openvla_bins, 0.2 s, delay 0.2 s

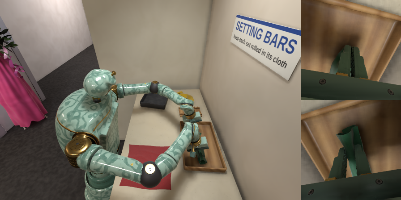R 285 308 837, 42 75 51, -90 28 33, 16. L 307 191 1005, 42 76 50, 90 -29 -32, 4. Base. Camera 786, -5 -82 -57

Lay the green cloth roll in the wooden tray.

131 129 128 128 125 133 22 131 130 128 129 124 133 3 128 128 128
